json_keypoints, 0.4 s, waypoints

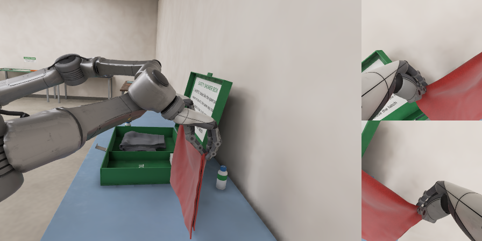R 832 -189 320, 24 -3 -97, 96 -13 24, 0, tips 19 53 130, 26 65 136, 5 63 136, -11 56 132. L 868 62 323, 24 -4 -97, -96 12 -24, 0, tips 19 -53 130, 27 -64 136, 6 -60 135, -11 -55 131. Base. Camera 584 -687 557, 32 91 -26, 95 -31 8
{"right": {"points": [803.8, -185.8, 436.5, 822.6, -187.8, 317.5, 841.8, -190.4, 322.3], "thumb": [19.2, 52.7, 130.5], "index": [26.3, 65.1, 136.2], "middle": [5.1, 63.0, 135.7], "ring": [-11.0, 55.9, 131.7]}, "left": {"points": [838.9, 66.6, 439.2, 858.0, 63.2, 320.4, 877.3, 60.7, 325.2], "thumb": [19.3, -52.7, 130.1], "index": [26.7, -64.1, 136.4], "middle": [5.8, -60.2, 135.0], "ring": [-11.1, -55.1, 131.4]}, "base": [0.0, 0.0, 0.000]}

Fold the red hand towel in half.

{"right": {"points": [815.4, -187.7, 432.4, 836.6, -190.0, 313.9, 855.7, -192.5, 319.1], "thumb": [23.2, 83.1, 111.1], "index": [20.7, 36.8, 122.9], "middle": [5.3, 48.2, 128.3]}, "left": {"points": [850.5, 65.0, 435.0, 871.7, 61.8, 316.5, 890.9, 59.3, 321.7], "thumb": [23.3, -82.8, 110.9], "index": [20.0, -35.4, 123.0], "middle": [6.0, -47.4, 128.6], "ring": [-11.1, -55.8, 131.4]}}
